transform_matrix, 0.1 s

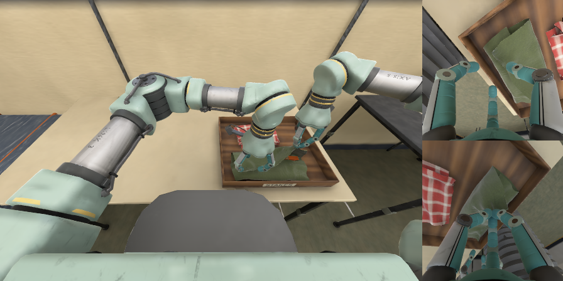R 422 -325 132, -21 0 -98, -98 0 21, 0, tips 0 -9 148, 5 3 149, -8 5 148. L 349 -135 113, -6 0 -100, 100 0 -6, 56, tips 0 36 146, 31 -18 147, -31 -18 147. Base. Head 0 50. Camera 103 -3 532, 64 0 -77, 0 -100 0
right matrix: 0.001 -0.978 -0.208 0.422 -1.000 -0.001 0.002 -0.325 -0.002 0.208 -0.978 0.132; gripper: 0.000; thumb: 0.000 -0.009 0.148; index: 0.005 0.003 0.149; middle: -0.008 0.005 0.148
left matrix: -0.001 0.998 -0.060 0.349 1.000 0.001 0.000 -0.135 0.000 -0.060 -0.998 0.113; gripper: 0.056; thumb: 0.000 0.036 0.146; index: 0.031 -0.018 0.147; middle: -0.031 -0.018 0.147
base: 0.000 0.000 0.000
head: -0.001 0.871

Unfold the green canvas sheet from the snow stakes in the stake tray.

right gripper: 0.007; thumb: 0.000 0.005 0.140; index: -0.014 -0.009 0.136; middle: 0.010 -0.006 0.137
left matrix: -0.001 0.998 0.058 0.361 1.000 0.001 0.001 -0.127 0.001 0.058 -0.998 0.077; thumb: 0.000 0.037 0.147; middle: -0.031 -0.017 0.147
